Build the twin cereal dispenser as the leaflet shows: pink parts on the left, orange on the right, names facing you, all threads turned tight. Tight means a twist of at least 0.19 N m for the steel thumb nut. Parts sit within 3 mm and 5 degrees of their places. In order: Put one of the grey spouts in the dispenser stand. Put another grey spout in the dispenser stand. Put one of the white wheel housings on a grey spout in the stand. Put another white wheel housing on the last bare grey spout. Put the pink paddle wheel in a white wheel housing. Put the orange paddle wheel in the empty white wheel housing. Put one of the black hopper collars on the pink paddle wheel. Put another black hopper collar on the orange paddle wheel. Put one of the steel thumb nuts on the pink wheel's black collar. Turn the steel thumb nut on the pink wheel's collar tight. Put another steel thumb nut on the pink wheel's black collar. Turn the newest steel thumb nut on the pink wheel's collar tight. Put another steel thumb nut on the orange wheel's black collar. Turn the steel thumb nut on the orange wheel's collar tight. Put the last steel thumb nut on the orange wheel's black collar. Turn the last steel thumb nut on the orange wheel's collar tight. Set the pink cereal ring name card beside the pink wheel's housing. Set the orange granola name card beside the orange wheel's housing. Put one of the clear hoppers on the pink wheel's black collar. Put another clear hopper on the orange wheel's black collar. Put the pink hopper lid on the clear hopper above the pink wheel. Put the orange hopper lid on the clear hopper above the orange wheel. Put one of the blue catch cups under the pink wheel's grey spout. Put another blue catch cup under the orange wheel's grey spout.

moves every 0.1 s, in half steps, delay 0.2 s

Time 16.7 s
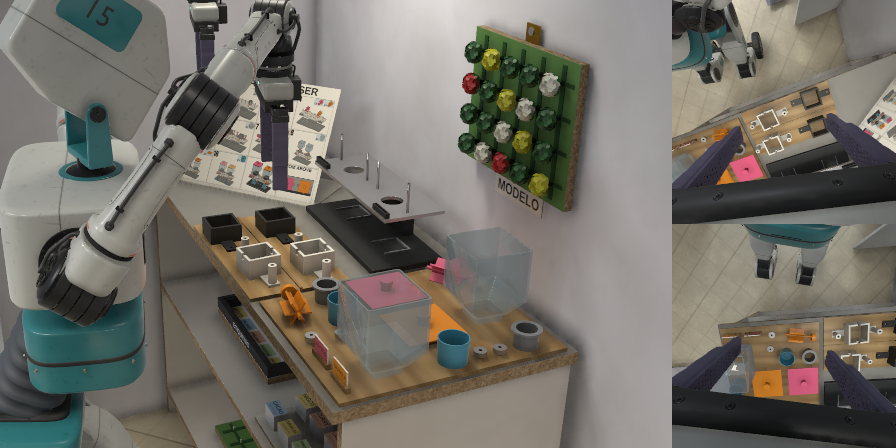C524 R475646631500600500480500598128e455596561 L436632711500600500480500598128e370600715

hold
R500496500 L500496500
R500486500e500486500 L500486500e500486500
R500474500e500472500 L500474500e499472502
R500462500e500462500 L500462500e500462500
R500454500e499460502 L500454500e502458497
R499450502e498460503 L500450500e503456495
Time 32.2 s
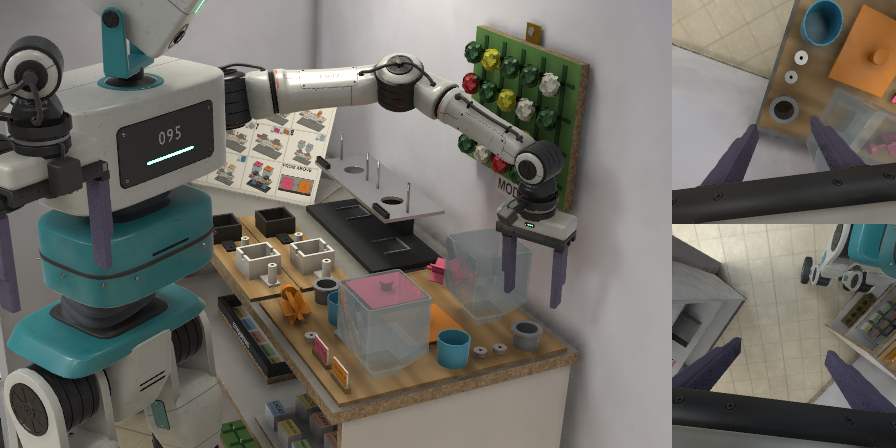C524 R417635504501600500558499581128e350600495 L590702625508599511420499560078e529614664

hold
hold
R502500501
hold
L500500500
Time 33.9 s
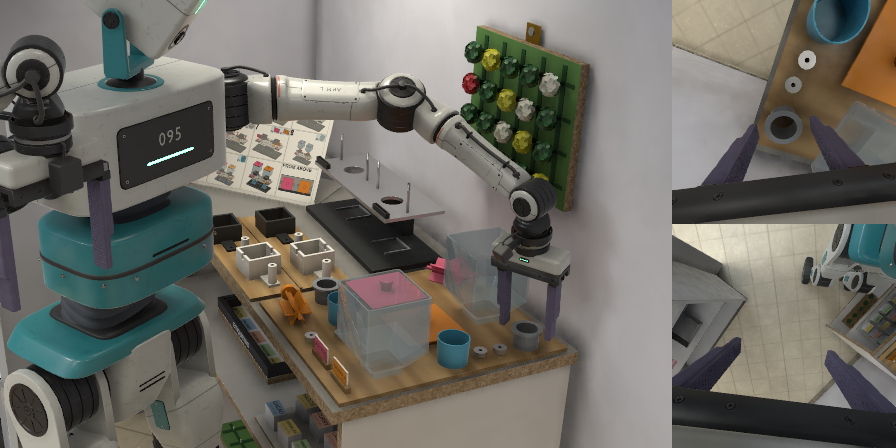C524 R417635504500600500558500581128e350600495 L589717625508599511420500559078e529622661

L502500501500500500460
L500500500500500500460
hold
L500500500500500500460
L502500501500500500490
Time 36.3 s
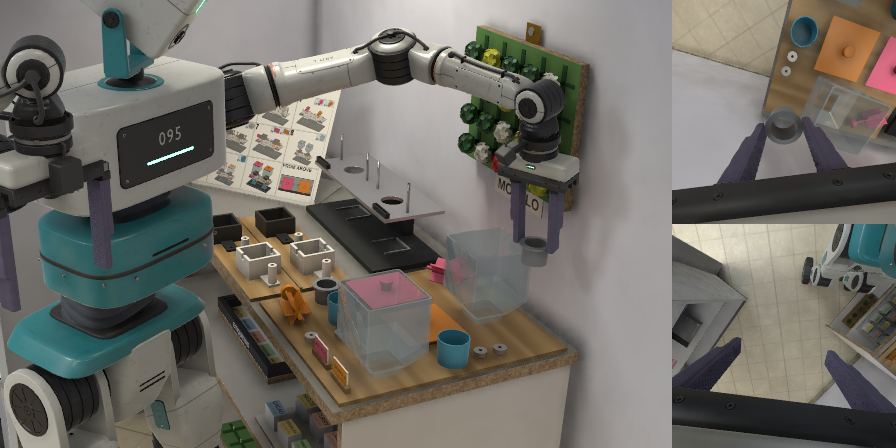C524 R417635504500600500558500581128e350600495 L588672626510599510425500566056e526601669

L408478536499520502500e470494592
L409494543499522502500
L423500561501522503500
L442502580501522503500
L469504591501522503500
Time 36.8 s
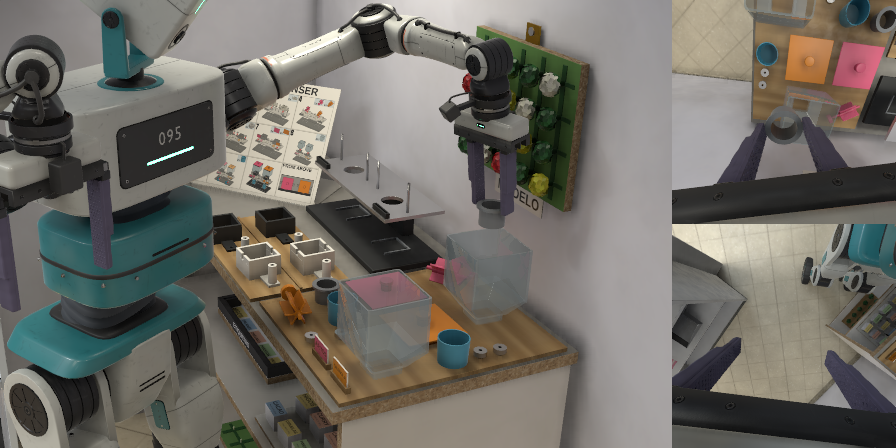C524 R417635504500600500558500581128e350600495 L568660634512599508438501579056e518596691

L491508593502520504500
L500514573503514502500
L502520548502510501500
L502514524
hold
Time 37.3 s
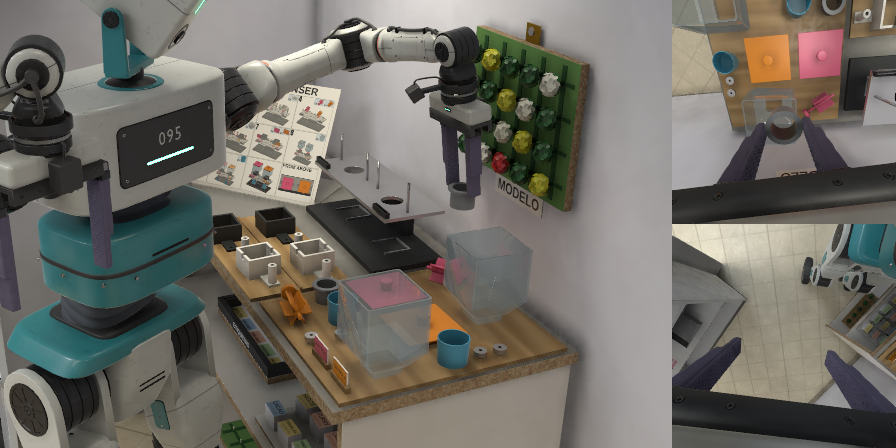C524 R417635505500600500558500581128e350600495 L560661656512599506454500589056e508609712

hold
hold
B500500504
B500500515
B500500530
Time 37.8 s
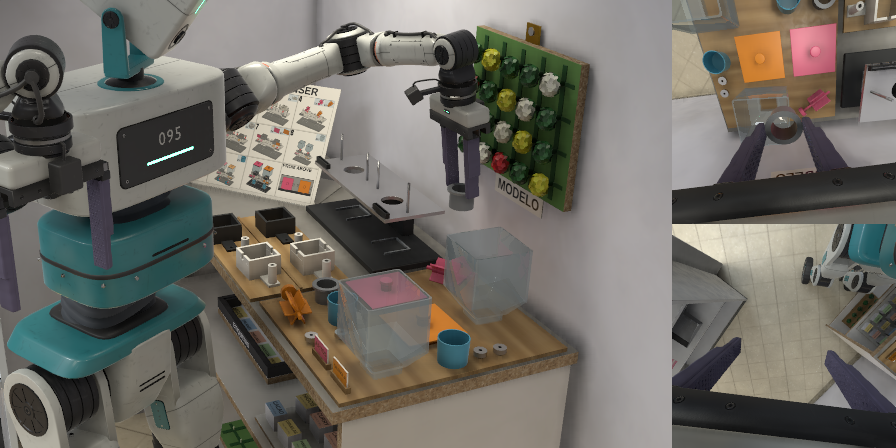C524 R417635504500600500558500581128e350600495 L560663659512599506456500590056e507611713

R502500501 L500502504 B500500544
B500500555
B500500563
R502500501 B500500568
B500500568
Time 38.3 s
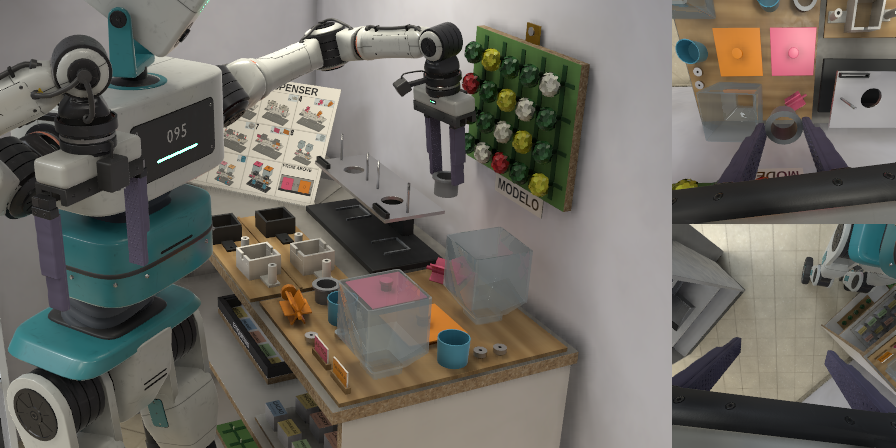C524 R432635507500600500547500588128e367599488 L553663679511599508445500583056e494612726

L499500502 B500500564
B500500556
R498500499 B500500545
L501498498 B500500532
L502498497 B500500517
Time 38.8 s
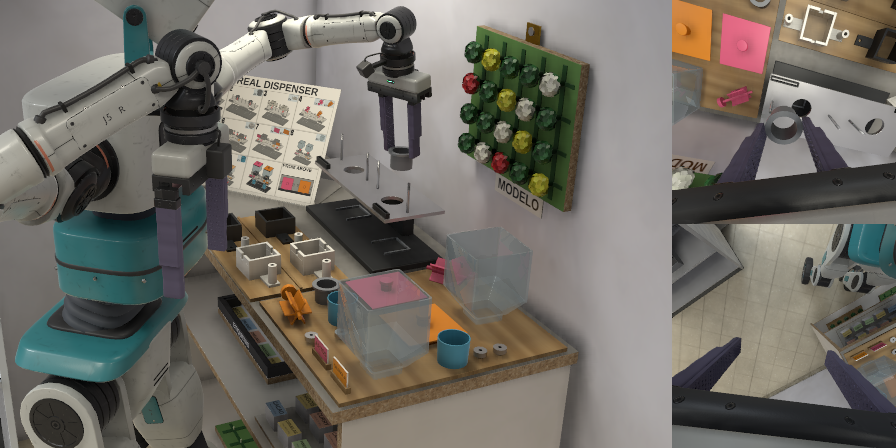C524 R459635517500600500524500597128e401599483 L533663714509599510426500567056e464612745

R499500497
R498500496 L502500497
R498500499
hold
hold
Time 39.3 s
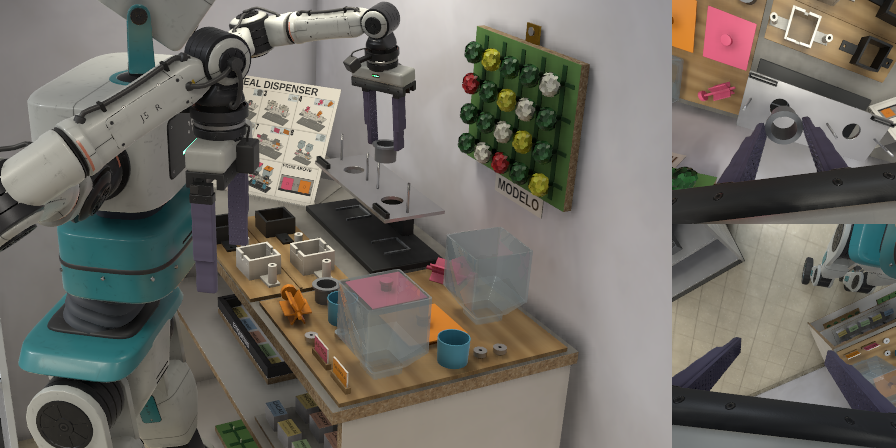C524 R465635520500600500518500598128e409600482 L528663721508599511422500562056e457611748

hold
hold
L494486522500506500500
L486474546500512500500
L480466565500518500500
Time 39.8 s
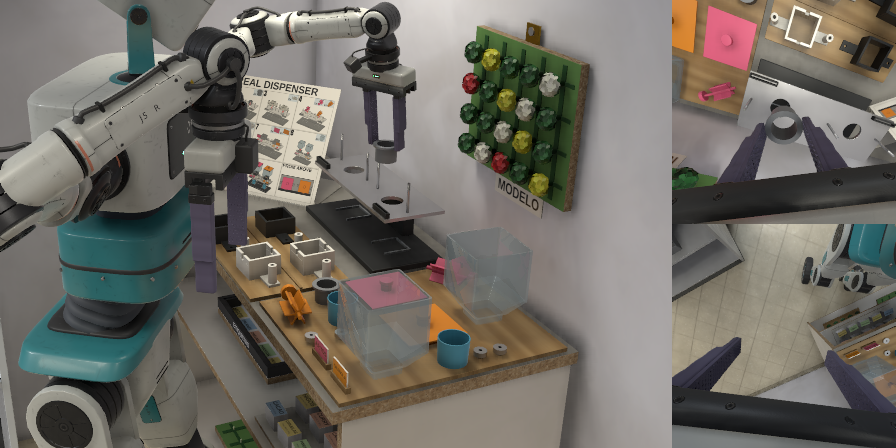C524 R465635520500600500518500598128e409600482 L528663722508599511422500563056e457611748

L474464582501522498500
L470472592501524498500
L470488596502526501500
L472516593503524502500
L473544584503522502500
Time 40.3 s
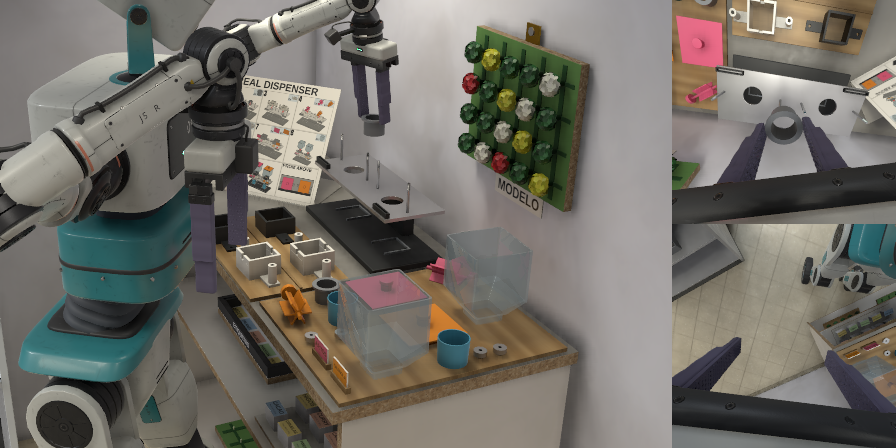C524 R465635520500600500518500598128e409600482 L521654743512599508436501577056e448619751

L477568573502522501500e464552502
L480580560503520499500
L484586549503516499500
L486584543502514501500e465520500
L490568532500510500500
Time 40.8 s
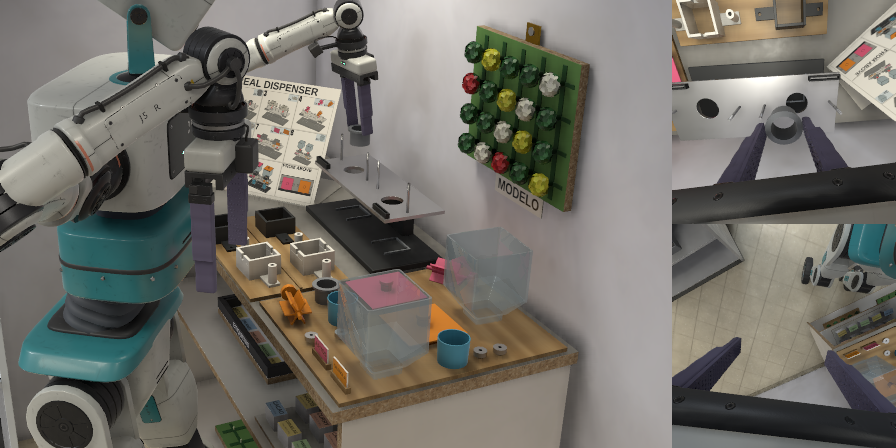C524 R465635520500600500518500598128e409600482 L515670764512599506454500589056e438632752

L494550517501506498500
L498526508
L499508502500500500500
hold
hold
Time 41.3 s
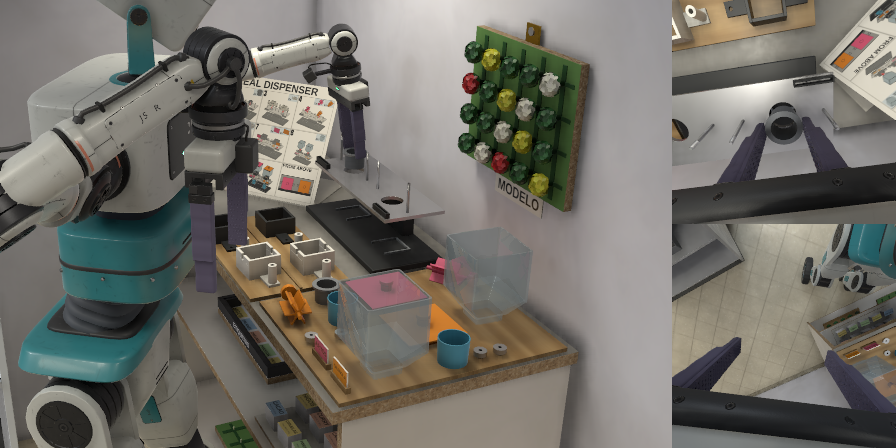C524 R465635520500600500518500598128e409600482 L513685770513599506460500592056e432636752

L499506497
L498514496
L497518498
L498516499
hold
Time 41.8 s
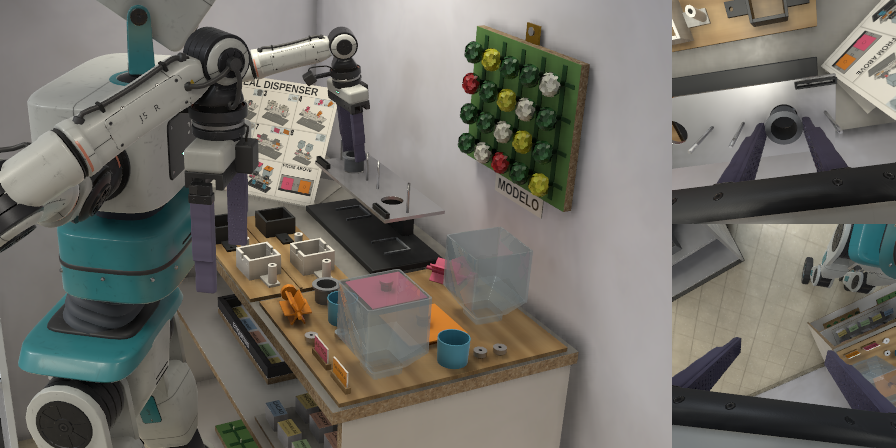C524 R465635520500600500518500598128e409600482 L512687769512599506460500592056e432636752

L500502500
hold
hold
L500514500
L500526500
L500526500
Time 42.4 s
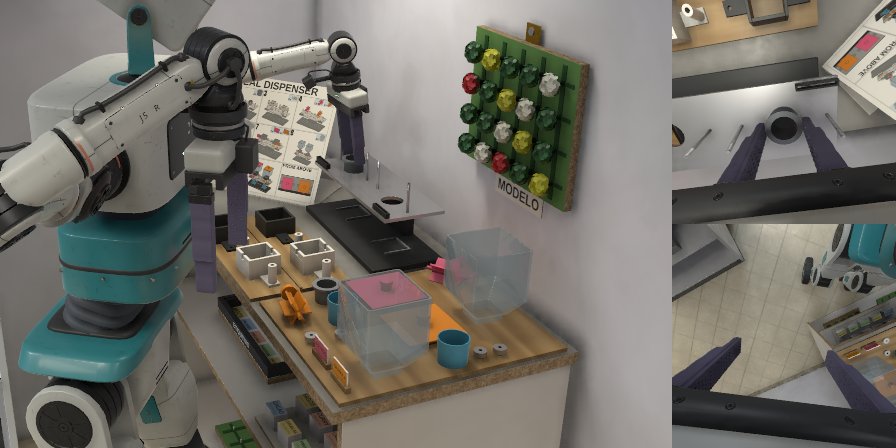C524 R465635520500600500518500598128e409600482 L512689769513599506460500592056e431636752

L500520500
L500512500
hold
hold
hold
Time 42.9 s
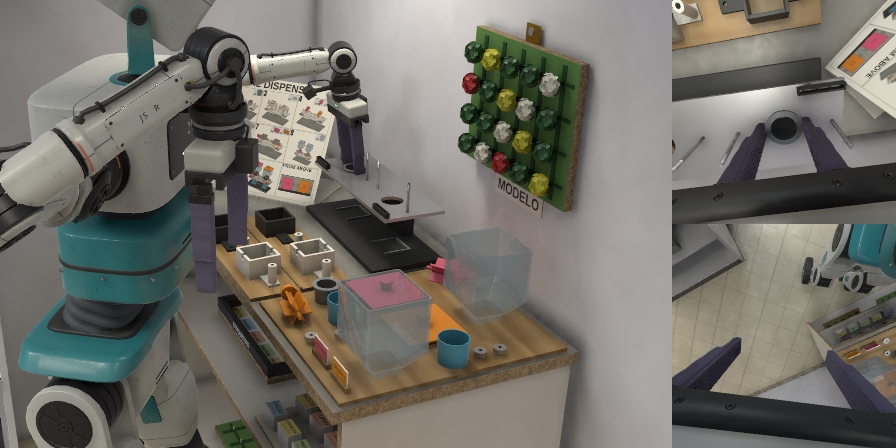C524 R465635520500600500518500598128e409600482 L512694769512599506460500592056e430636752

L500500500500500500510
L500500500500500500509
hold
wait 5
L501476498e505504499
L499450497
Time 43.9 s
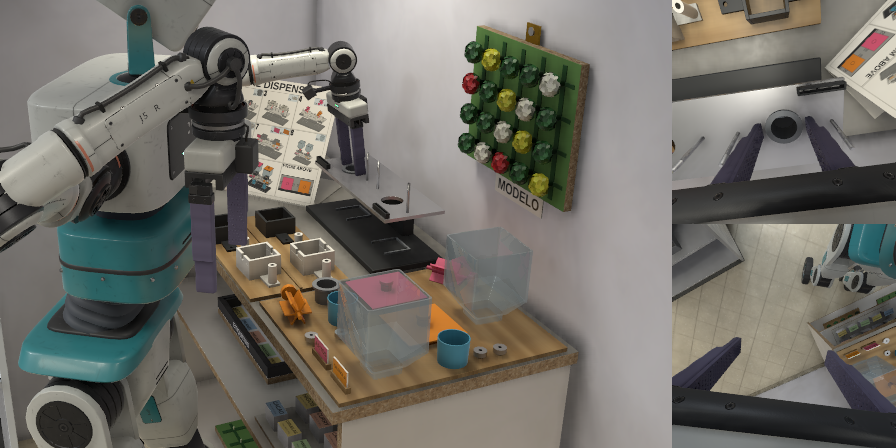C524 R465635520500600500518500598128e409600482 L512694769512599506460500592065e430636752

L499428490
L496414479499500502503
L495410462
L494420445498500503505
L490444424499500506500
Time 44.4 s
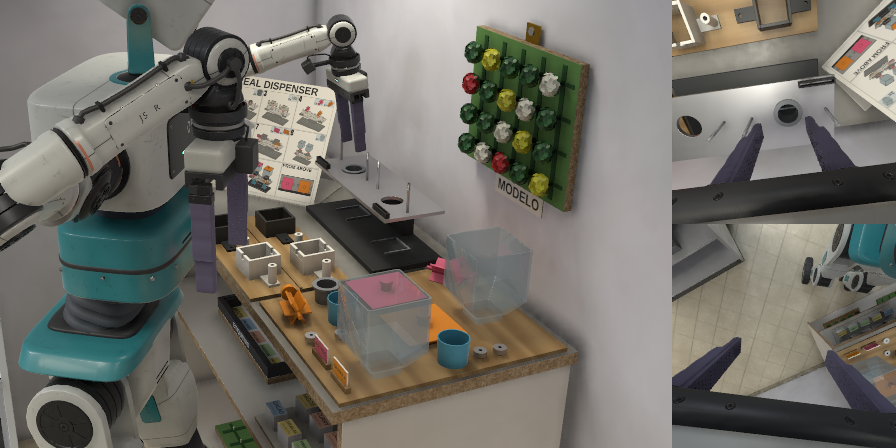C524 R465635520500600500518500598128e409600482 L512676766513599505460500591065e433635752

L488468404499500506507
L486486396
L486498396496500502500
L487502394495502504500
L488502392497502505503
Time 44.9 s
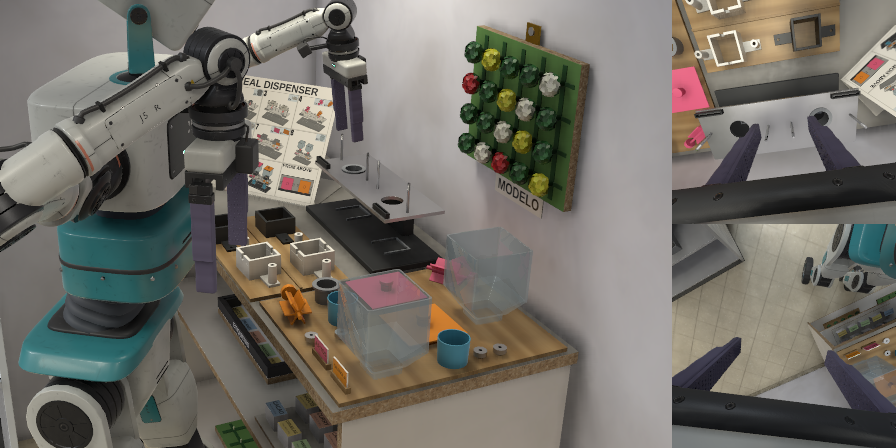C524 R465635520500600500518500598128e409600482 L508665742510599505460499591072e436631752

L485502393497500505500
L485502393495500504500
L487508394495500504500
L487518394495500504500
L487534398495500504500
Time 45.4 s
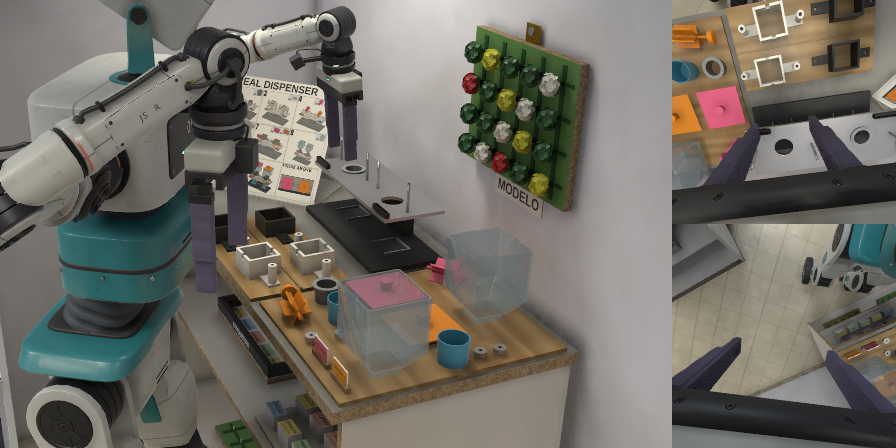C524 R465635520500600500518500598128e409600482 L504665713506600504460499592075e442624752

L487548406495500504503
L489562414495500504500e548472482
L491574422e549472481
L492580428496500502500e554474476
L491582429495500504500
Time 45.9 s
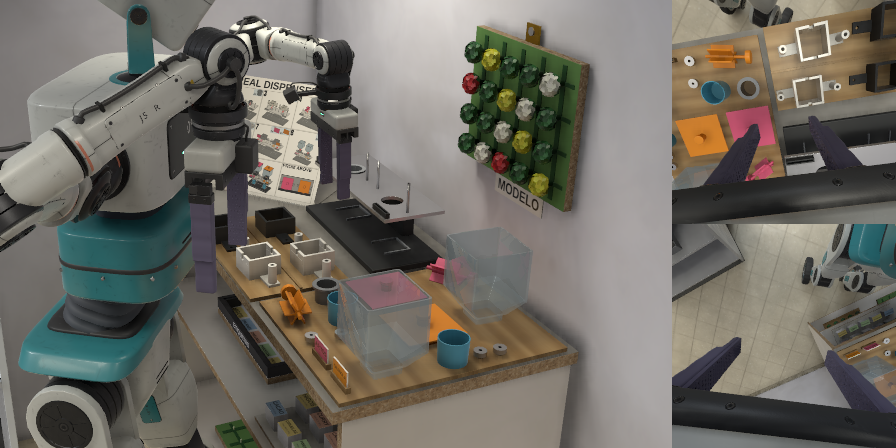C524 R465635520500600500518500598128e409600482 L501678687503600503460499592078e456615748

L492580432
L492578437
L492564448496500502500
L494544464
L498524480
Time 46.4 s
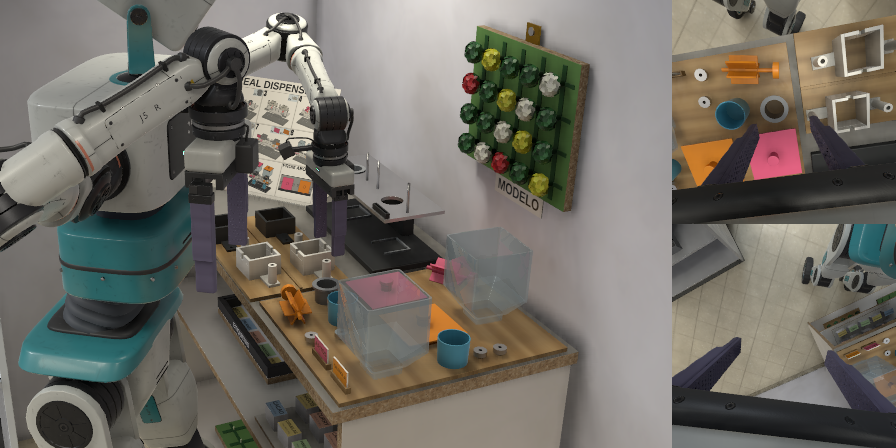C524 R465635520500600500518500598128e409600482 L498699669500600502460499592078e474610738

hold
hold
hold
L500520500498502499500
L500538500e502524504
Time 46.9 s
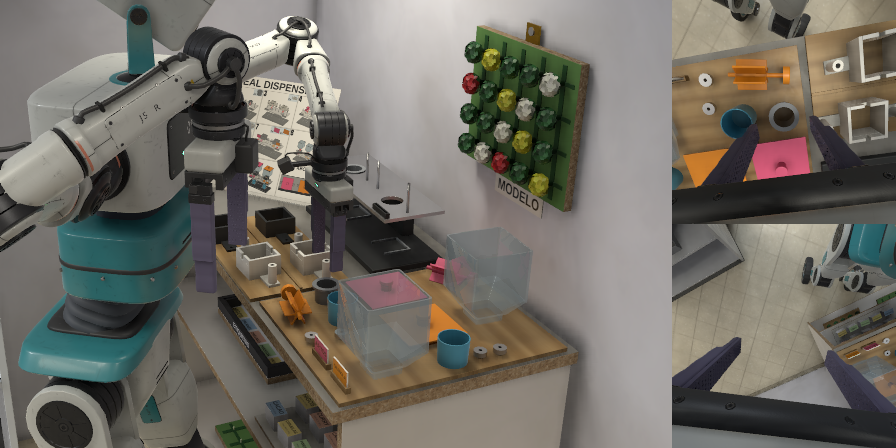C524 R465635520500600500518500598128e409600482 L498703665500600500460500592078e480611734

L502544501e507530497
L502544501e509524494
L500540500e510518492
L500532500e508512495
L500520500e505508496
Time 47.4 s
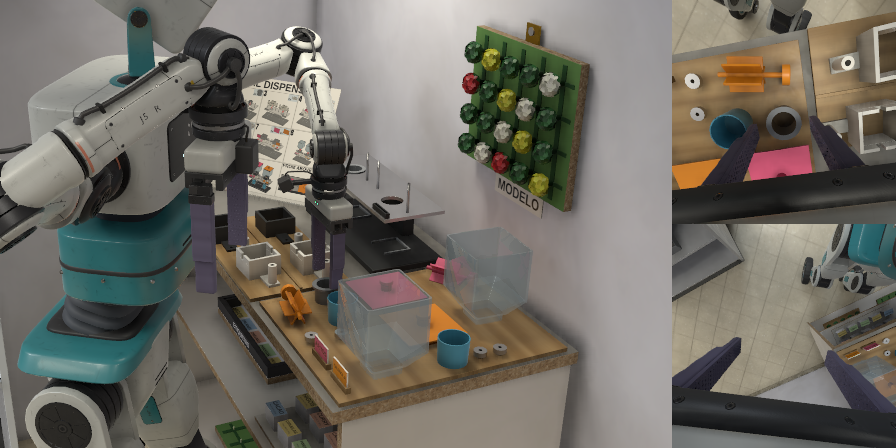C524 R465635520500600500518500598128e409600483 L498714665500600500461500592078e481617733

Le503498499
hold
L500498500498500499460
L497502501500500500460
L500500500500500500460
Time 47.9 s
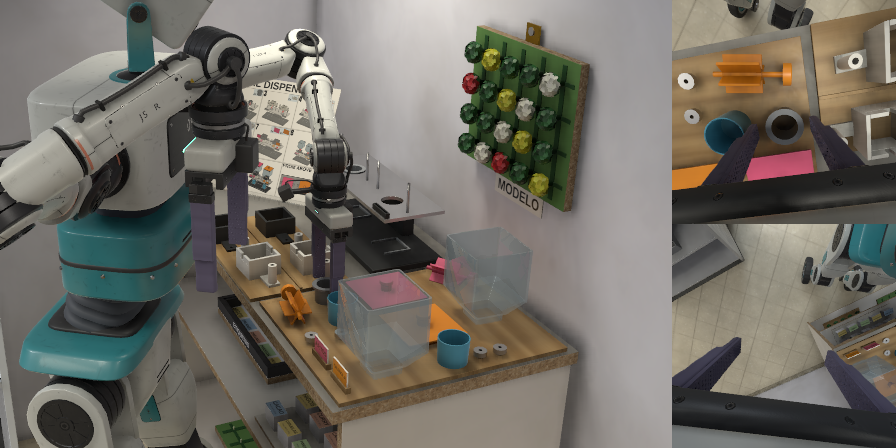C524 R465635520500600500518500598128e409599482 L498717665500600499461501592078e483618732

hold
hold
hold
hold
hold
L500500500500500500460
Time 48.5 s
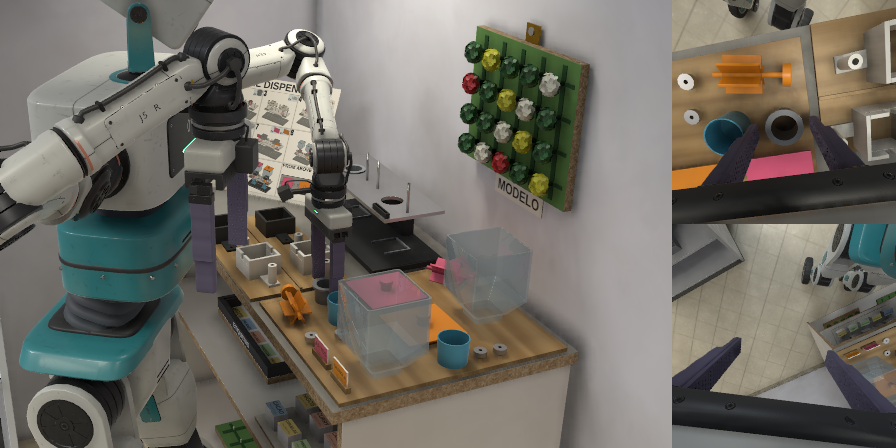C524 R465635520500600500518500598128e409599482 L498717665500600499461501592067e482618732

L499500502500500500490
L500500500500500500490
L500500500500500500490
hold
hold
hold
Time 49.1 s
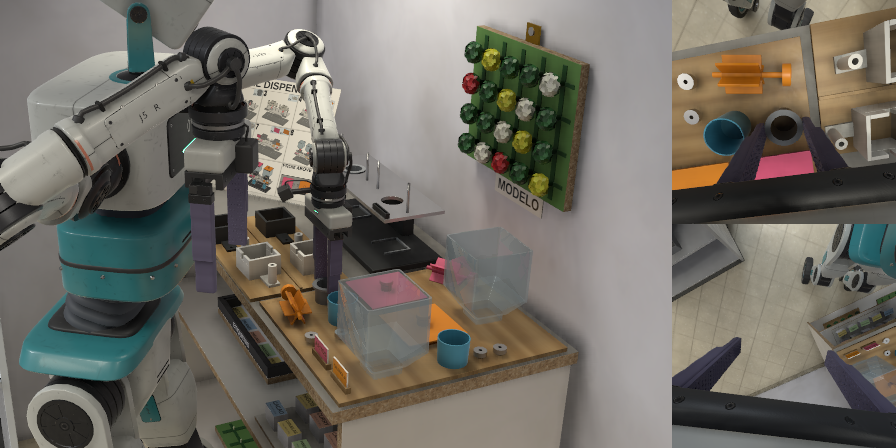C524 R465635520500600500518500598128e409599482 L498717665500600499461501592056e482618732

hold
L503476507
L508450514
L515432525
L520420536
L525414541
L527414544
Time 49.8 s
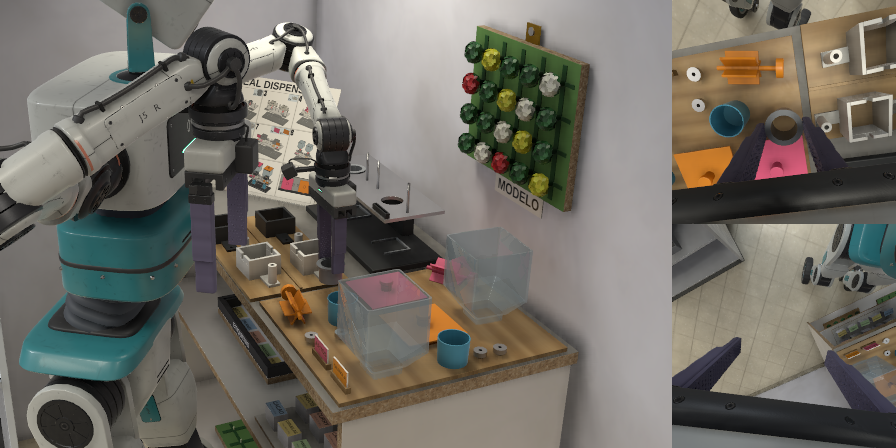C524 R465635520500600500518500598128e409599482 L501705670501600499461501592056e477616737

L531420554
L535428561
L542444570
L546460579
L550476584
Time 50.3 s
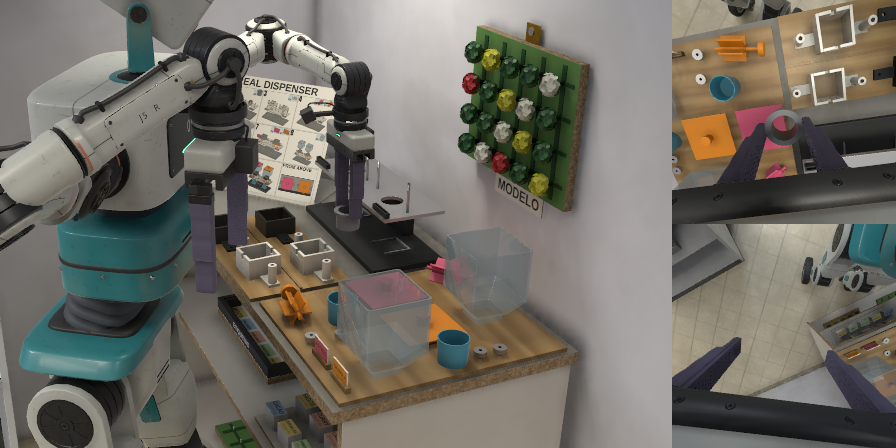C524 R465635520500600500518500598128e409599482 L509683684500600498461502592056e464613745

L552490588
L551498589
L551502589
L551506587
L546512579e508494495
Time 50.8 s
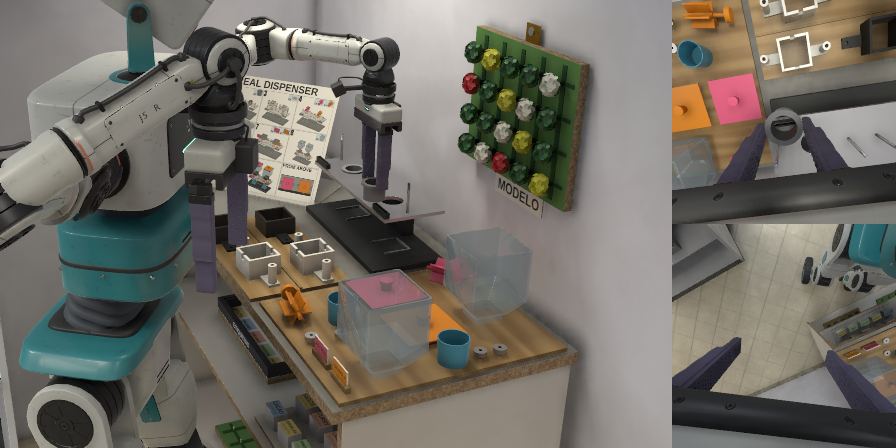C524 R465635520500600500518500598128e408599482 L523679708500600498461502592056e459616747

L534524556e508492495
L520530529
L508522510
hold
L500500500
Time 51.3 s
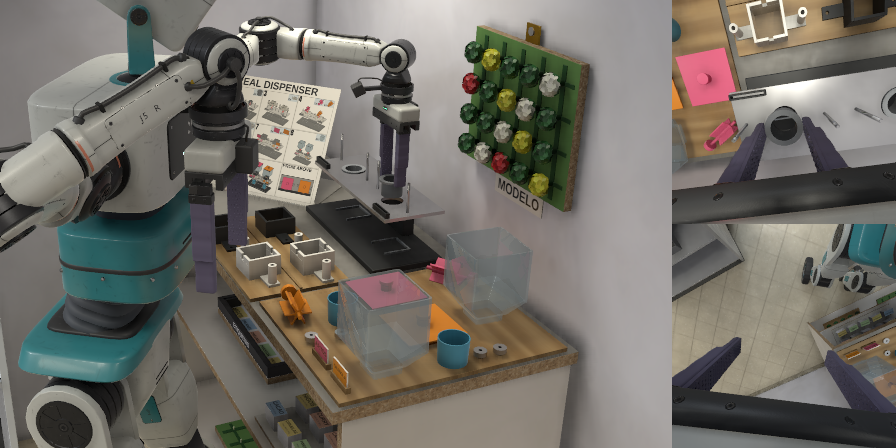C524 R465635520500600500518500598128e409600482 L532684723500600499461501592056e460615747

hold
L500502500
L502510501
L502516501
L500518500
L500518500
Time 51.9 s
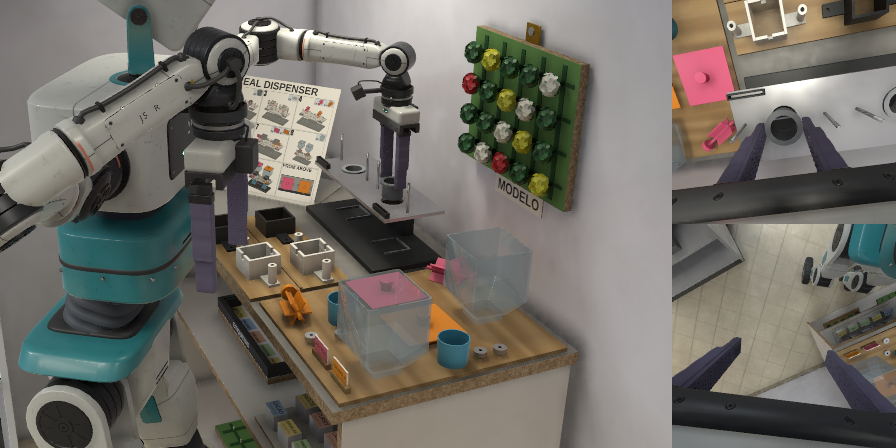C524 R465635520500600500518500598128e409600482 L532685723500600499461501592056e460615747

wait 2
L500500500
hold
L500502500
L500514500
L500526500
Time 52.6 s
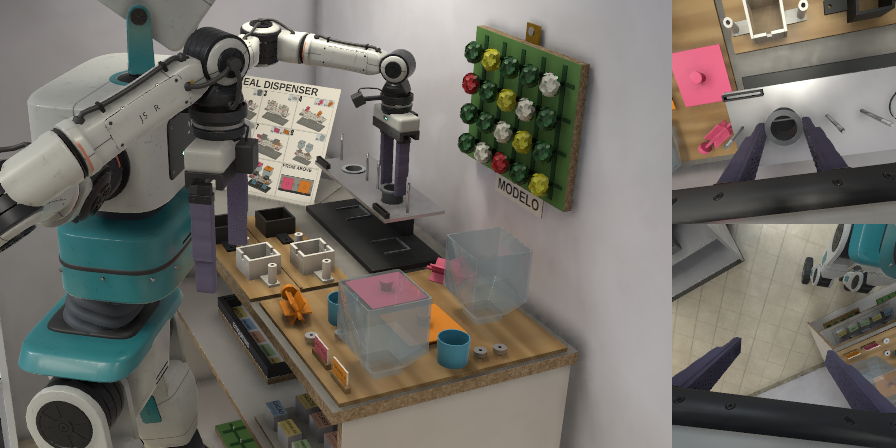C524 R465635520500600500518500598128e409600482 L532689723500600499461501592056e461616746

L502526501
L500518500
L500508500
hold
hold
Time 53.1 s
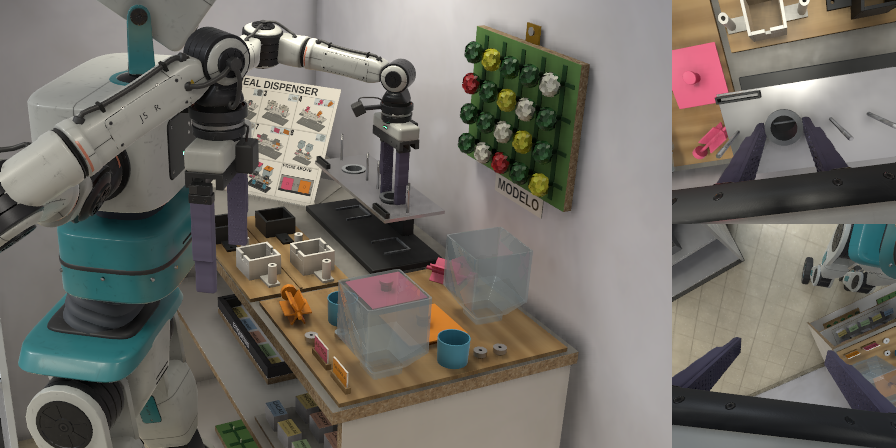C524 R465635520500600500518500598128e409600482 L533694723500600499461501592056e461617746

L500500500500500500510
L500500500500500500509
hold
hold
hold
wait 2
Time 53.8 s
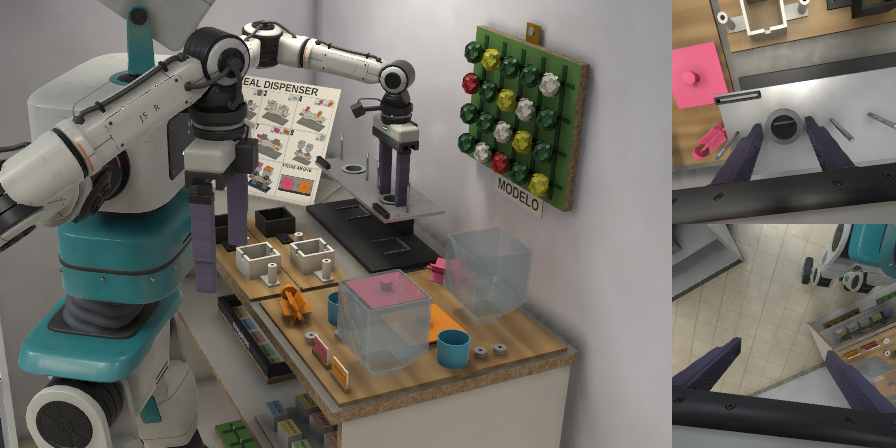C524 R465635520500600500518500598128e409600482 L532694724500600499461501592065e461617746

hold
L497478498
L487456494500500500506
L459454480500498500500
L428468464500498500516
L414500457500498500500
L411530458501496503523
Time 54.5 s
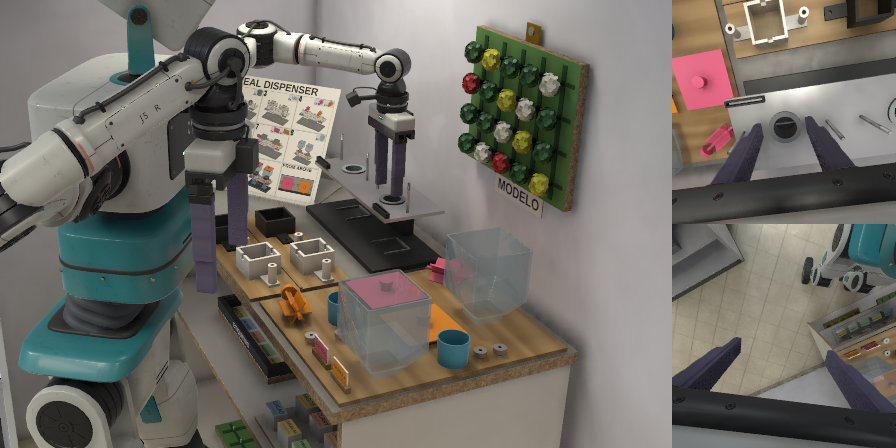C524 R465635520500600500518500598128e409600482 L528687721501600499460501592065e457617748

L414552460
L419562460499498502505
L422562460
L425554462499498502500
L437542469e467520501
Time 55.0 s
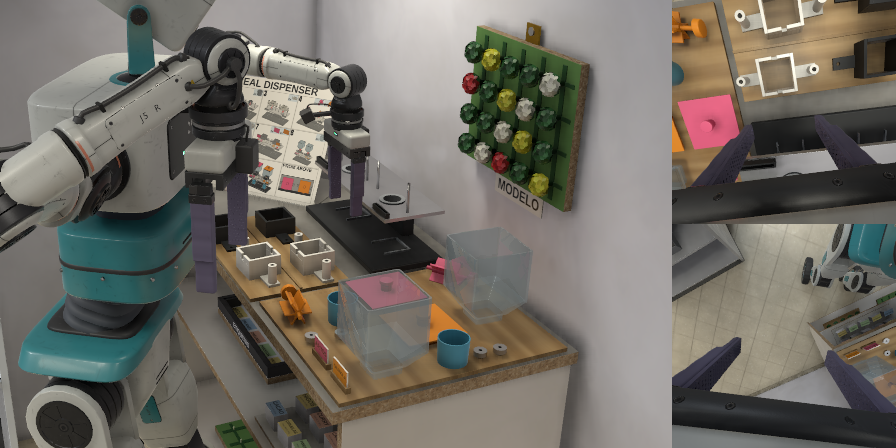C524 R465635520500600500518500598128e409600482 L505695710501600500458500591093e442625752

L455530478500498500500e476512502
L478516487e487504502
L491506495499500502500
hold
hold
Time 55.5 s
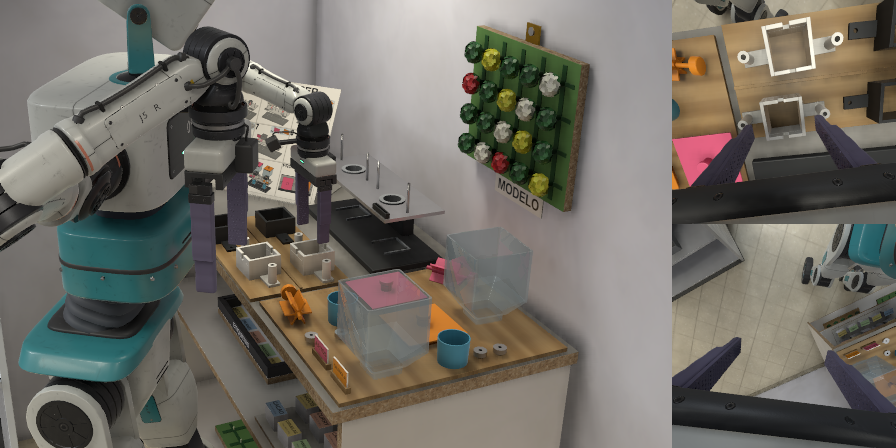C524 R465635520500600500518500598128e409600482 L490706703501600500457500590093e434628753

L499518502
L499536502e512488500
L501544503e519482500
L500542500
L501538498
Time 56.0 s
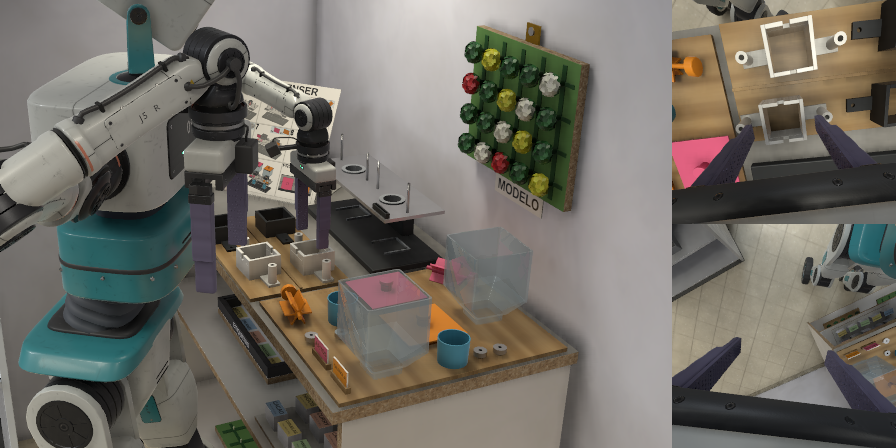C524 R465635520500600500518500598128e409600482 L490710703500600500457500590093e435627753

L500532500
L500520500
hold
hold
L500498500500500500460
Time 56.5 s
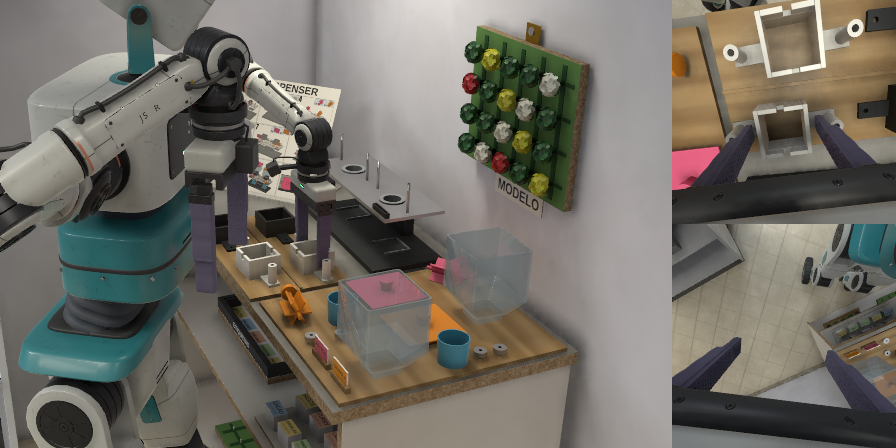C524 R465635520500600500518500598128e409600482 L490719703500600500457500590093e440625752

L500498500500500500460
L500500500500500500460
hold
hold
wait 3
L500500500500500500460
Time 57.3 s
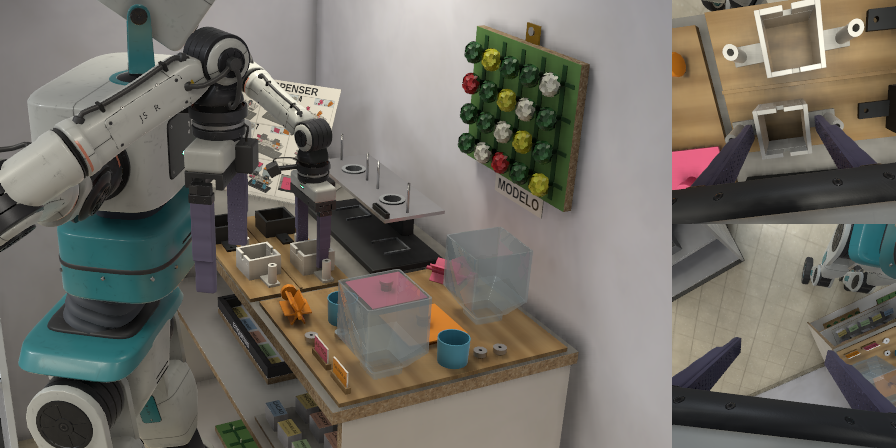C524 R465635520500600500518500598128e409600482 L490719703500600500457500590093e440625752

L500500500500500500490
L500500500500500500490
L500500500500500500490
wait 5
L501474505
L505446515
L511428532
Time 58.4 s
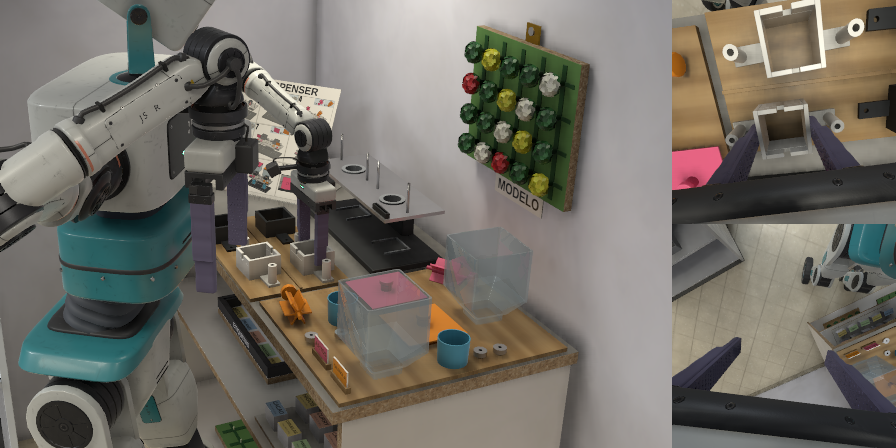C524 R465635520500600500518500598128e409600482 L490719703500600500457500590071e440625752

L517420550500502500500
L522422565
L524424573
L526424574502502501500
L526426574
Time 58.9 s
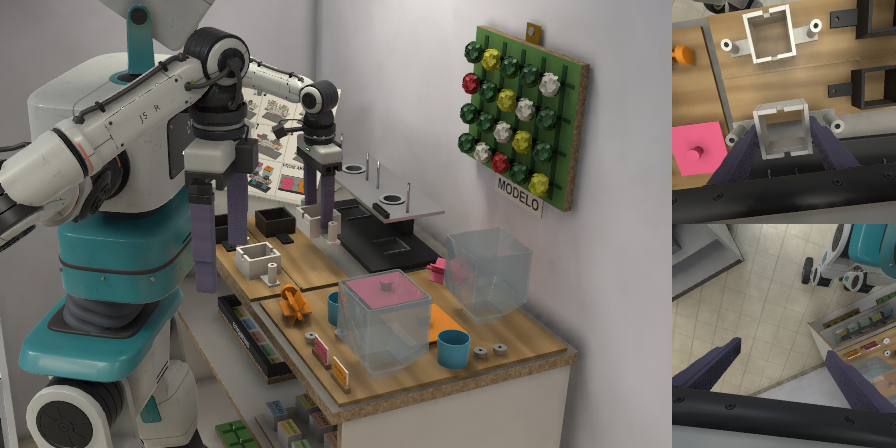C524 R465635520500600500518500598128e409600482 L493700714500600499458501591071e429627753

L526426574
L526426574
L526428577
L527434579502502501500
L528444585
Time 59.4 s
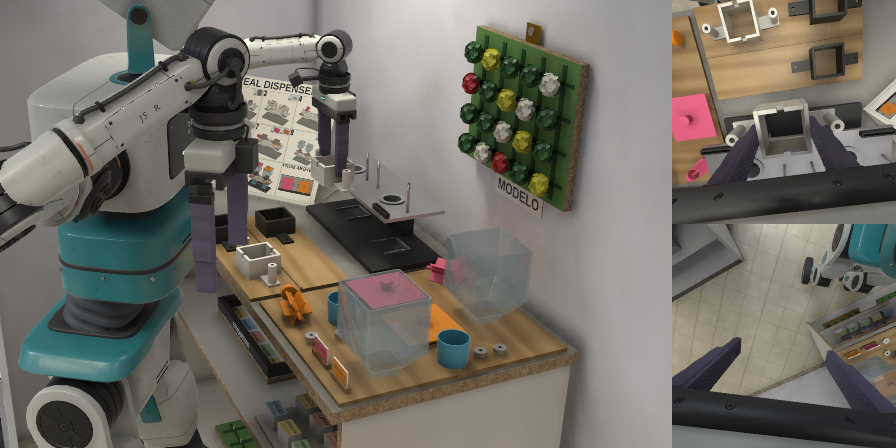C524 R465635520500600500518500598128e409600482 L501679734500600499458501591071e429627753

L531458591
L534482595503502499500
L533504592
L525518571
L514522546
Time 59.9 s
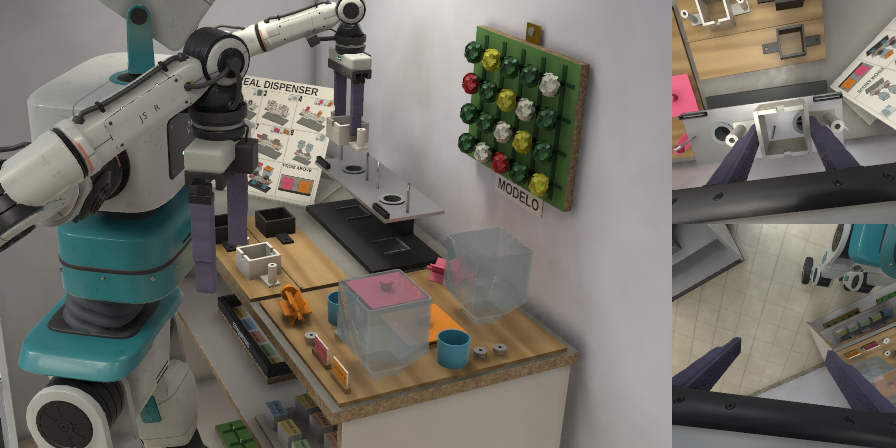C524 R465635520500600500518500598128e409600482 L509666758499600498460501592071e438623753

L507516523
hold
hold
hold
L500508500
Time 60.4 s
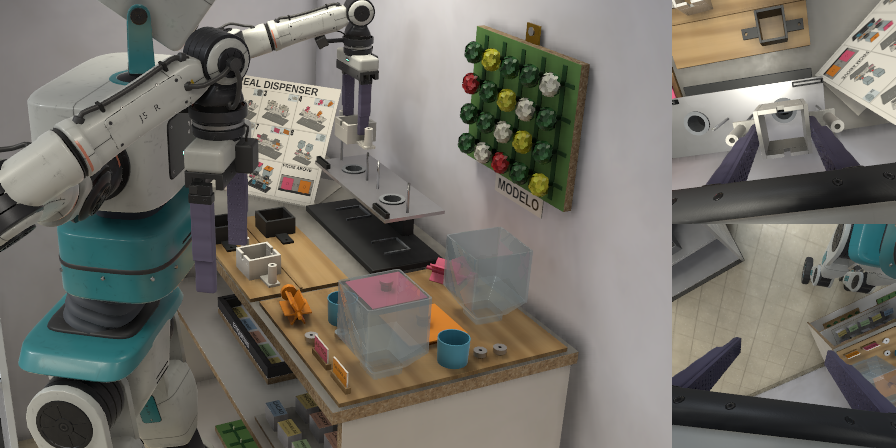C524 R465635520500600500518500598128e409600482 L512670769500600500460500592071e442622752

L500518500
L500520500
L501516498
L501510498
hold
